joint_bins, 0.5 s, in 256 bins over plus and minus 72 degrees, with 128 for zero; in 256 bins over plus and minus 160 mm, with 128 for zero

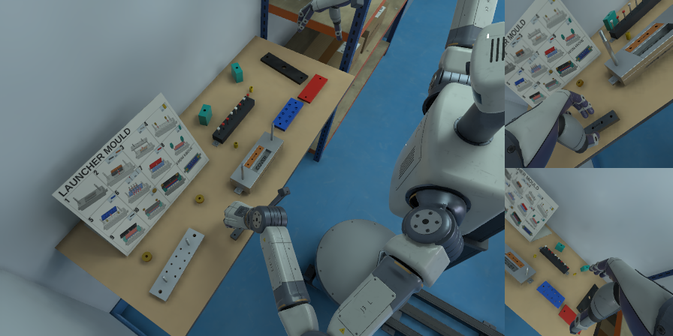R joints -5 127 31 119 107 -63 48, 461 -275 394, 0 0 -100, 100 0 0, 96, tips 15 -12 123, 21 106 124, 4 106 125, -13 107 122, -28 104 102. L joints 53 63 -71 120 43 -60 49, 504 231 47, -1 0 -100, -97 25 1, 35, tips 15 -22 124, 24 -72 125, 6 -72 125, -10 -40 66, -21 -39 60. Torso joints 666. Base. Camera 324 591 1045, 19 -48 -86, -93 -37 0

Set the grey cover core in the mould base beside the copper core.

128 128 128 128 128 128 128 255 128 128 128 128 128 128 128 128 128 128 128 128 128 128 128 126 127 124 125 123 133 130 94 128 128 128 128 128 128 128 128 128 128 128 128 128 128 128 128 128 128 128
